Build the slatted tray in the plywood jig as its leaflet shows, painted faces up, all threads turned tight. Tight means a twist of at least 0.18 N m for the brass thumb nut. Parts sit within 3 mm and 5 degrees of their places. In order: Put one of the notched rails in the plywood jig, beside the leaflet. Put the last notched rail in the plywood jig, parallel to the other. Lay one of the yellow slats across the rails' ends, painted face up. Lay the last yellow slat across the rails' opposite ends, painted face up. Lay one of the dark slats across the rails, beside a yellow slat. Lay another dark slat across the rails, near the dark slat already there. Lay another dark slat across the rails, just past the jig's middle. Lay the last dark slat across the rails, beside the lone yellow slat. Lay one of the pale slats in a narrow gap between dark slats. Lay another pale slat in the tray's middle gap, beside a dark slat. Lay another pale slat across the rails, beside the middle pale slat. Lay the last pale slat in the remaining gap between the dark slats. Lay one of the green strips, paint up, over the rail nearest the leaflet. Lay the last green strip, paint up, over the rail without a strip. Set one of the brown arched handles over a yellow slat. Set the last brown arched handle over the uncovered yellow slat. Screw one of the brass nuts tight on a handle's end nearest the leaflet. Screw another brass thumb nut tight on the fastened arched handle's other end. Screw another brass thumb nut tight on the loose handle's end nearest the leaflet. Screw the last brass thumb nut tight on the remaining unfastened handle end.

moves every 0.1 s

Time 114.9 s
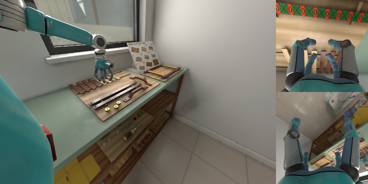C532 R576483283500600500426500567126t500427623i572500623m500572623r428500623e606458224 L447560385500600500515500401045t500529622i528500622m500471622r471500622e404482332 E542532

L430498490t500494499i493500498m500507498r507500498
L431500491t500500501i501500501m500500501r500500501
L434503491t500498499i496500499m500504499r504500499
L445508492t500501501i503500502m500499502r498500502
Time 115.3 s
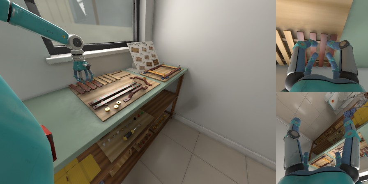C532 R576483283500600500426500567126t500427623i572500623m500572623r428500623e606458224 L418561381500600500515500401038t500526622i525500622m500474622r475500622e391472324 E542532

L458512494t500497499i496500499m500504499r504500499
L477514497t500501501i503500501m500498501r498500501
L491513499
L499508499i503500501
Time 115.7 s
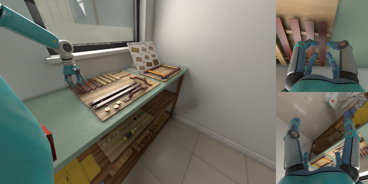C532 R576483283500600500426500567126t500427623i572500623m500572623r428500623e606458224 L407566380500600500515500401038t500526623i525500623m500475623r475500623e389473322 E542532

hold
hold
hold
L499500500t500503500i503500500m500497500r497500500
